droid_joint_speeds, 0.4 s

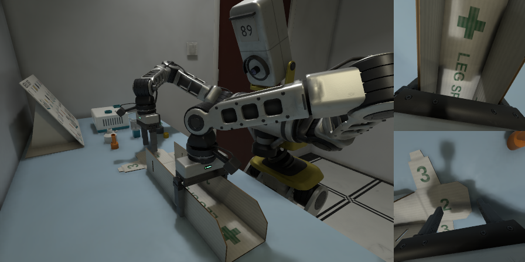R joints 132 49 -124 109 -63 79 -129, 409 -216 36, 0 6 -100, -2 -100 -6, 79. L joints 128 32 -124 105 -61 73 -35, 420 137 14, 0 0 -100, 100 -6 0, 102. Torso joints 242. Base. Camera 664 487 344, -52 -79 -33, -83 55 0

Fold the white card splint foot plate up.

[-0.10, -0.01, -0.02, 0.05, -0.09, -0.13, 0.08, 0.28, 0.00, 0.00, 0.00, 0.00, 0.00, 0.00, 0.00, 0.15, 0.000, 0.000, 0.000, 0.000]
